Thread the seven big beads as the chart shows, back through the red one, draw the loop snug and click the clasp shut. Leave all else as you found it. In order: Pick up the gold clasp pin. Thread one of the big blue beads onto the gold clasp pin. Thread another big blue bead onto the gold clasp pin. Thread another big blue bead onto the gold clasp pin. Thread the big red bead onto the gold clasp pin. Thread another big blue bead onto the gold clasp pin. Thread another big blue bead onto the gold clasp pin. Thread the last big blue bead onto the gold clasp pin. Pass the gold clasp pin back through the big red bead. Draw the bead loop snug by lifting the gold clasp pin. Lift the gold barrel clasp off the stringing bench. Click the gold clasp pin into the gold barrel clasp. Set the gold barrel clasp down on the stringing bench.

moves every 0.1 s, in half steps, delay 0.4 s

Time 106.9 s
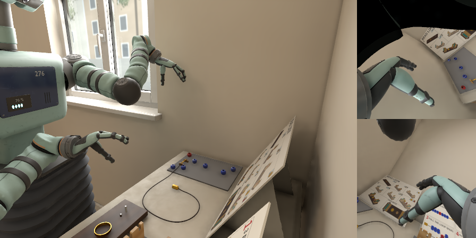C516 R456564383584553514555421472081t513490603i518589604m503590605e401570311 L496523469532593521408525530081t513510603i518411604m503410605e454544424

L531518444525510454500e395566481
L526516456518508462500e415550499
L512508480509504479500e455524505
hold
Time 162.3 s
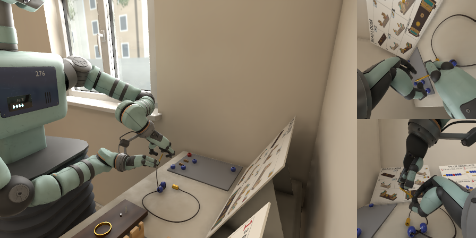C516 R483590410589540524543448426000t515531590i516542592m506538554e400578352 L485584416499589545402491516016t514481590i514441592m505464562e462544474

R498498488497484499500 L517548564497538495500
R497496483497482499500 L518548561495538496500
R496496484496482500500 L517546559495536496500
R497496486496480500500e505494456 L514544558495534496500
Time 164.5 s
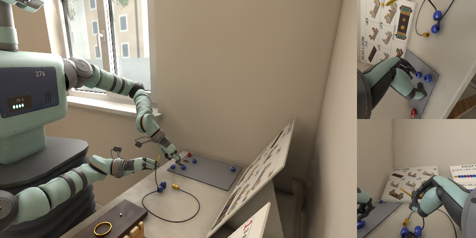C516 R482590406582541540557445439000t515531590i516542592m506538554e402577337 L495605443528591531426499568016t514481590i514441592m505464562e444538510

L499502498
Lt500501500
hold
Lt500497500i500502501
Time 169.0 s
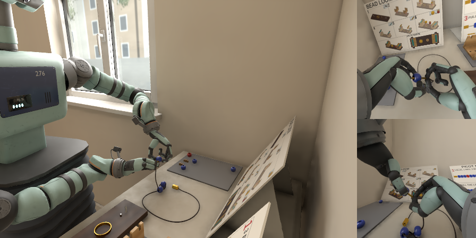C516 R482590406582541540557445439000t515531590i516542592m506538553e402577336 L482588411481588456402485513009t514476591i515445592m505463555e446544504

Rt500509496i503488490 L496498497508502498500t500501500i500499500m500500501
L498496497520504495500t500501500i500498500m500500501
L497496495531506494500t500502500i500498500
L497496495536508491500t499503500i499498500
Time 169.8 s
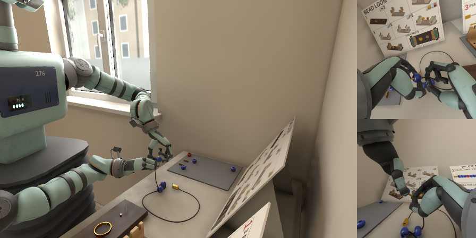C516 R482590406582541540557445439000t514531590i516542592m506538553e402577337 L482588411484596476402487514013t514479591i515443592m505463555e452542498

L499492498536508491500m500500505
L499494498537508493500m500500504
L499494498537508493500m500500503
L499492498536508491500
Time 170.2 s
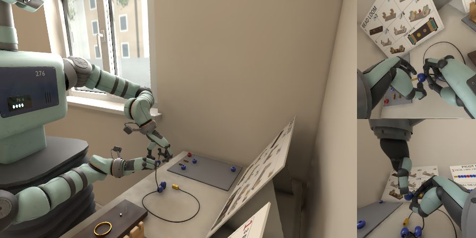C516 R482590406582541540557445439000t514531590i516542592m506538553e402577337 L482588412489599501402489517015t514480591i514442592m505463556e457540491

L497492499535508492500
L497494499522504495500m500500501
hold
hold
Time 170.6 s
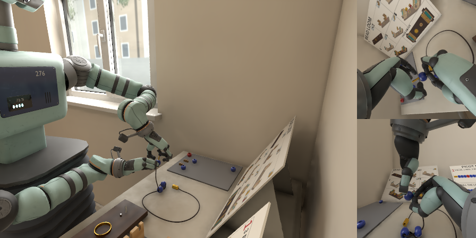C516 R482590406582541540557445439000t514531590i516542592m506538553e402577337 L483587413497595532403490520014t514480591i514442592m505463562e464537478

hold
hold
L497498499
L496498500
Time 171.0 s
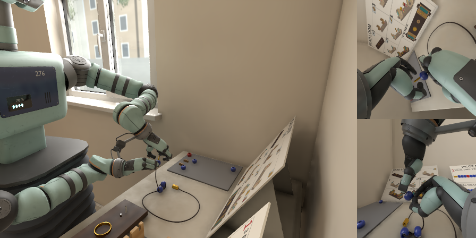C516 R482590406582541540557445439000t514531590i516542592m506538553e402577337 L483587413500591541403491521014t514480591i514442592m505463562e465536474

L496498500
hold
hold
hold
L498496501t500498500i500503500
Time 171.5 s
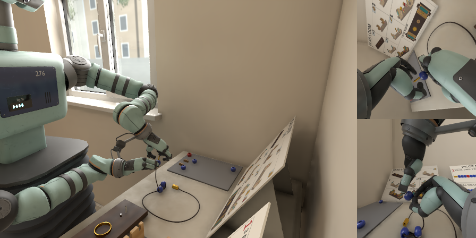C516 R482590406582541540557445439000t514531590i516542592m506538553e402577337 L483587413500591541403491521014t514480591i514442592m505463562e465536474

L498494501t501495500i501505500
Li501505500
Li500505500
Lt500498500i500505500
Lt500498500i501505500
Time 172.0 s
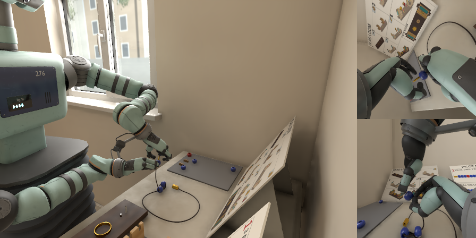C516 R482590406582541540557445439000t514531590i516542592m506538553e402577337 L483587413500591541403491521014t514479591i514442592m505463562e465536474

Lt500498500i501505500
Lt500497500i501505500
Lt500497500i501505500
Lt500496499i500505499
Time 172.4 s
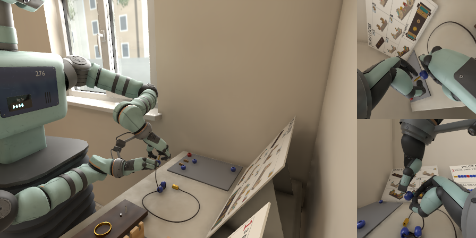C516 R482590406582541540557445439000t514531590i516542592m506538553e402577337 L483586413500591541403491521005t515474591i515450592m505463562e465536474

Lt500496499i500503499
Lt500498500i500500499
Lt500497498i501504497m500500499
Lt501494496i502508495m500500497
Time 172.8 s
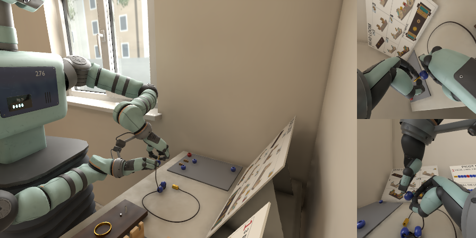C516 R482590406582541540557445439000t514531590i516542592m506538553e402577337 L483586413500591541403491521000t515471591i516455592m505463562e465536474

Lt501491495i502510494
Lt501492496i502508495m500500497
Lt500493497i501507496m500500497
hold
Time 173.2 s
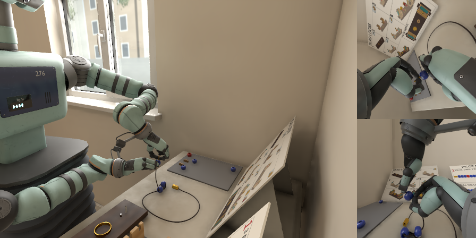C516 R482590406582541540557445439000t514531590i516542592m506538553e402577337 L483586413500591541403491521000t515469590i516456591m505463562e465536474

Rt501507498i502490493 Lm500500497
Rt500502500i501497498 Lt500492496i500509494
Rt500499500i500501500
Rt500498500 Li500509494m500499498
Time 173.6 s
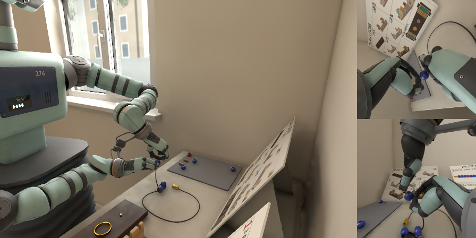C516 R482590406582541540557445439000t514531590i516542592m506538553e402577337 L483586413500591541403491521000t515469590i517458591m506463558e465536474

Rt500497500i499502501
Rt500497500i499503500
Rt500494500i499507500m500500501
Rt499489501i498513499m500499505
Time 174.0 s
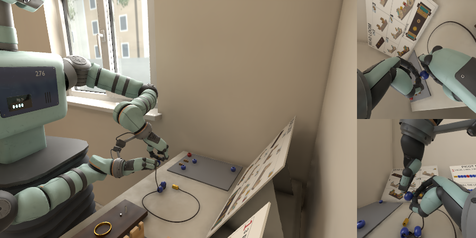C516 R482590406582541540557445439000t514531590i516543592m506538553e402577337 L483586413500591541403491521000t515468590i517458592m506463556e465536474

Rt499487501i498516499 Lt502491495i502509493
Rm500500505
Rt500497500i499506500m499500505
Rt501501499
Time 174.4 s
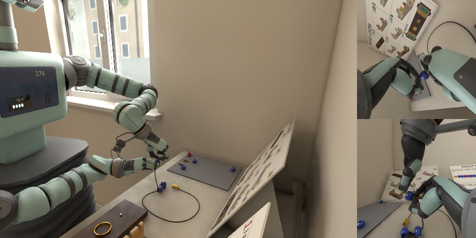C516 R482590406582541540557445439005t514526590i515548592m506537553e402577337 L483586413500591541403491521000t514468590i517458591m506462554e465536474

Rm500500503
hold
hold
hold
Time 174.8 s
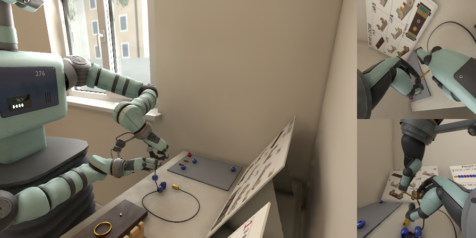C516 R482590406582541540557445439022t513515591i514562591m505537559e402577337 L483586413500591541403491521000t514468590i516458591m506462554e465536474

hold
hold
Lt502490494i502510493m500500499
R497496499496500500500t500503501i500496500
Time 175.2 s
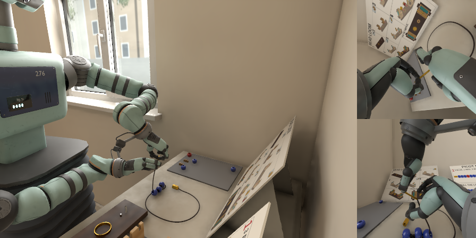C516 R482590406582541540557445439020t514517590i514562592m505537562e402577337 L483586413500591541403491521000t514468590i516458591m506462554e465536474

R495496503482502505500t500505500i500495500
R493498504475504509500i500495500
R497498502485504506500i501495500
Ri501495500
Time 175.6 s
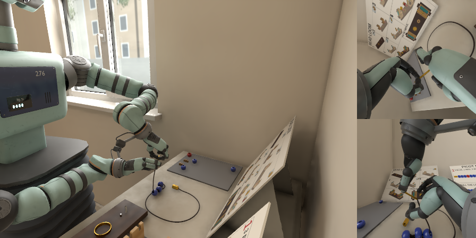C516 R482590406582541540557445439020t514517590i514562592m505537562e402577337 L483586413500591541403491521000t515468590i516458591m506462554e465536474

R497496499t501502500i501495500
R497496499500500500500t501503500i501495500
Rt500503500i500495500
Rt500504500i500495500
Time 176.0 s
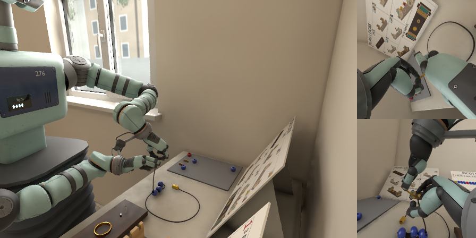C516 R482591406581549532558440445013t514521590i514556592m505537562e402577338 L483586413500591541403491521000t515469590i516458591m506462553e465536474

Ri500495500
Rt500503500i501495500
Rt500503500i501495499
Rt500504500i500500499
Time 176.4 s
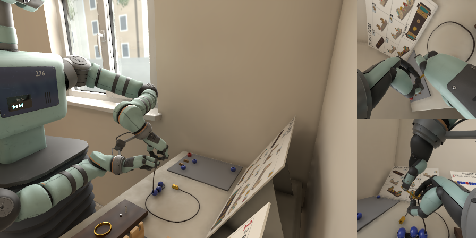C516 R482590406581549532558440445006t515525590i515549592m505537562e402577338 L483586413500591541403491521000t515469590i516458591m506462553e465536474

Rt500504500
Rt500504500
Rt500504500
Rt500504500
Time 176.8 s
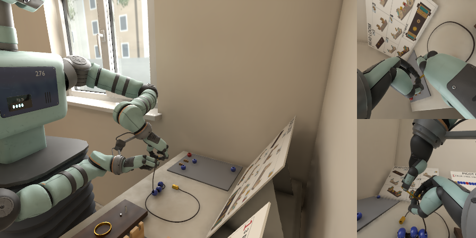C516 R482590406581549532558440445000t515528590i516544592m506537562e402577338 L483587413500591541403490521000t515469590i516458591m506462553e465536474

Rt500502499i500497499
Rt501505496i501493496m500500498
Rt501509494i502490494m500500497
hold
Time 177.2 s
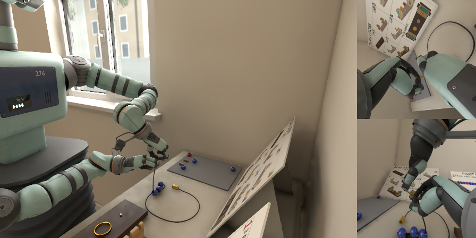C516 R482590406581549532558440445000t515533591i516546592m506537562e402577338 L483586413500591541403491521000t515469590i516458591m506462553e465536474

Rt501509495i502491495m500500497
hold
Rm500500497 Lt501493497i501507496
Lt500498499i500502499
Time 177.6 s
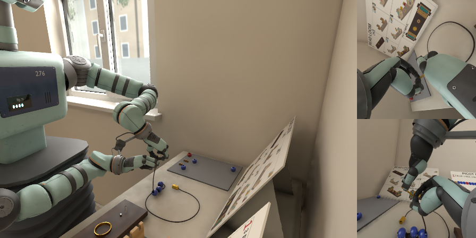C516 R482590406581549532558440445000t515534590i516545591m506537560e402577338 L483586413500591541403491521000t515469590i516458591m506462553e465536474

Lt500501500i500499500
Rm500500498 Lt500502500
Lt500502500i500498500
Lt500503500i500497500
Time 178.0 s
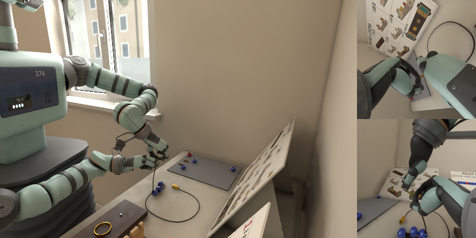C516 R482590406581549532558441445000t515534590i516544591m506537557e402577338 L483586413500591541403491521000t515469590i516458592m506462553e465536474

Rm500501498 Lt500507500i499491500m500501502
Lt499511500i498486500m500500505
Lt499511501i498487500m500500505
Lt499505500m500500505
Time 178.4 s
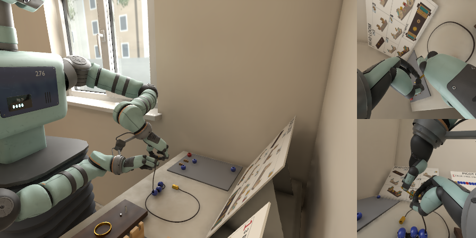C516 R482590406581549532558440445000t515534590i516544591m506537555e402577338 L483586413500591541403491521000t515470590i516457592m506462553e465536474

Lt500501500m500501504
Lt500499500m500501504
L497496499
L497494499
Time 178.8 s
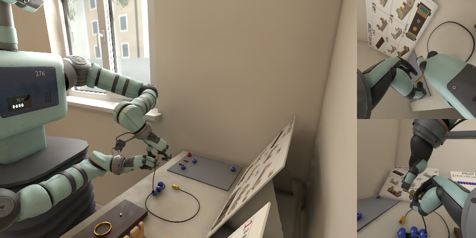C516 R482590406581549532558440445000t515534590i516544591m506538553e402577338 L483586413500591541403491521015t514480591i515444592m506463557e465536474

L500490500
L509480509500502500500
L519480526501504497500
L529500557501506497500
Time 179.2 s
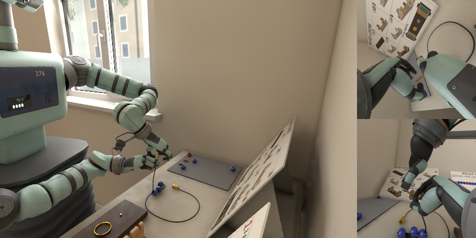C516 R482590406581549532558440445000t515534590i516544591m506538553e402577338 L483586413500591541403490521016t514481591i514440592m506464562e465536474

R496498497 L538522580500508496500
R494498494503500498500 L543530590500508496500
R493498488510498497500 L542530591500508496500e464484580
R493496483511498496500 L541530589500508496500e464478571
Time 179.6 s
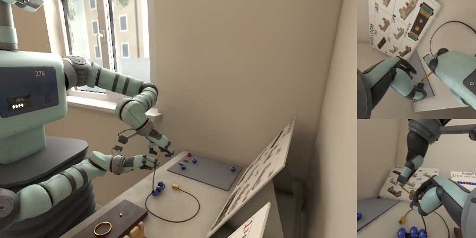C516 R482590406581549532558441444000t515534590i516544591m506538553e402577338 L486584417502591541403491523016t514481591i514440592m506464562e464534482

R492498482511500496500 L542530587500508496500e463480562
R491498484510500497500 L542530587500508496500e464480554
R491498484510500497500 L540532588500508496500e466482546
R491498484511498496500 L542530587499508494500e470484540
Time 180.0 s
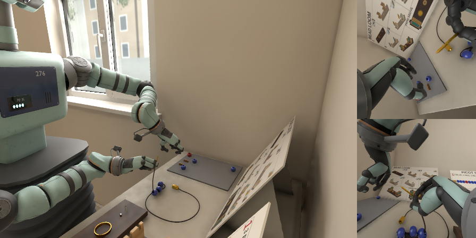C516 R481591405581547534558442443000t515534590i516544591m506538553e401578336 L495590435506591541404494528016t514481591i514440592m506464562e458533496

R494498485511498496500 L541530585499508494500e474488531
R493498483510500497500 L536526576500506496500
R492496486509500495500 L529518560501506497500
L512510530499504498500
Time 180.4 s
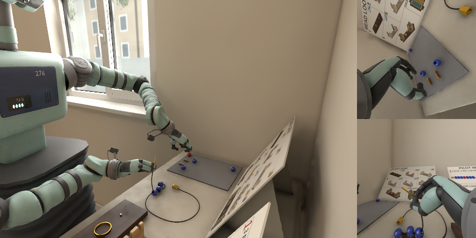C516 R480590402582542538557445439000t515534590i516544591m506538553e399578333 L505598454511591540406496534016t514481591i514440592m506464562e450528508

R498498497 L502500508
hold
hold
hold
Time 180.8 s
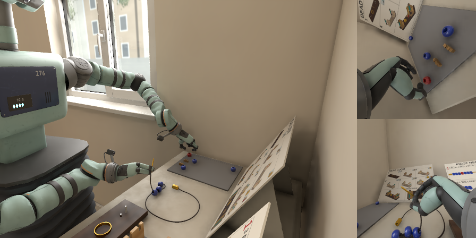C516 R478590399583537542556448435000t515534590i516544591m506538553e397579330 L514604471516590540408499539016t514481591i514440592m506464562e446526513

hold
L498494497
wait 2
L497516499t501499500i500501500
L498534501t500498499i500502499
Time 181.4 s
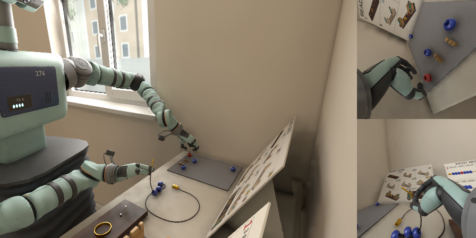C516 R479590399583536542556448435000t515534590i516544591m506538553e397579330 L514604472516591539408500539016t514481591i514440592m506464562e445526514

L499534503t501494498i501505498m500500498
L500526500t500498500i500502500m500499500
L499512498t500495499i500504499m500500498
L497502499t500502501i500498501m500500501
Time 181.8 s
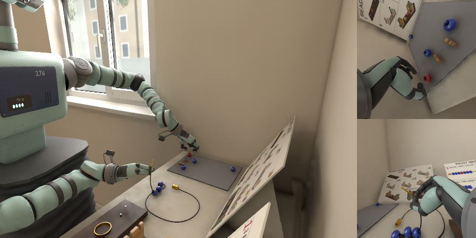C516 R478590399583536542556448435000t515534590i516544591m506538553e397579330 L514607472516591539408500539016t514481591i514441592m506464562e445529513

Li500498501
Lt500503501
hold
hold
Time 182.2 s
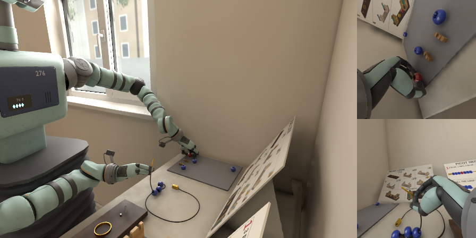C516 R479590399583536542556448435000t515534590i516544591m506538553e397579330 L515612472516591539408500539010t514476590i515444591m506463561e445531512

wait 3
Lt500495500i500505500
L500496500
Li501505500
L497496499t500501499i500501499
Lt501498498i501503498m500500499
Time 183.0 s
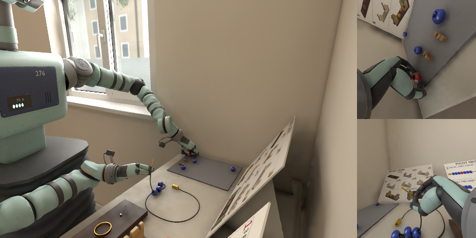C516 R478590399583536542556448435000t515534590i516544591m506538553e397579330 L515612472516591539408500539014t514479591i514442592m506464562e445531512

Lt501496497i501505497m500500497
L495480496t501494498i501505498
Rt502508496i502491494 L491454489498498501500i501506498m500500497
L480440468490494503500t500495499m500500497
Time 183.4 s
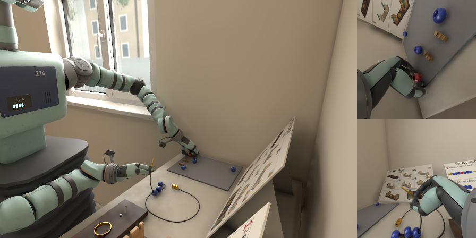C516 R478590399583536542556448435000t515534590i516544591m506538553e397579330 L515612472516591539408500539010t514477591i515446592m506464562e445531512

L465440442481490506500t500494498e505472504
L455446424474488510500m500500497e507478501
L451450420471486509500e506486499
L449452416471486509500
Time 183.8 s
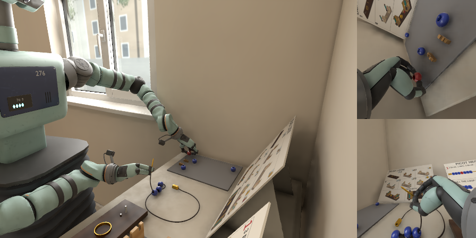C516 R479591399583536542556448435000t515534590i516544591m506538553e397579330 L514608471516591538408500539008t515476590i515447591m506464559e445529513

L449454416472486511500m500500498
L449454416470486512500
L450454418469486510500
L450454418471486509500t501495498m500499499
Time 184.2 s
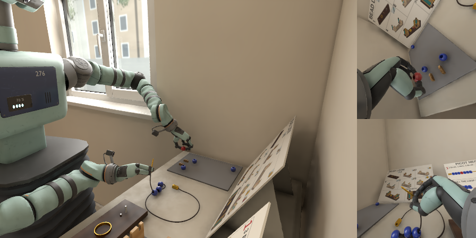C516 R478591399583536542556448435000t515534590i516544591m506538553e397579330 L505597456508597523405501531008t514476590i515447591m506463556e446524514

L447454417471486509500
L450458418471486509500
L451464417469486510500e524516468
L459482422472488511500
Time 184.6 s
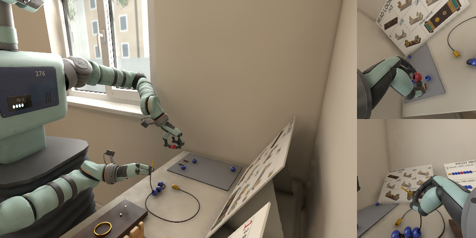C516 R479590399583536542556448435000t515534590i516544591m506538553e397579330 L494587438499600501402499520008t514476590i515447591m506463554e448525511

L473508435477490508500
L485518456482492505500
L491510480
L495500496
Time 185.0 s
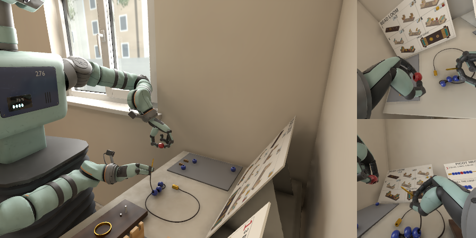C516 R478591399583536542556448435000t515534590i516544591m506538553e397579330 L483579419493597478401495510008t515476590i515447591m506462553e453528505

hold
hold
L498506497495502503500
L498514492490504506500
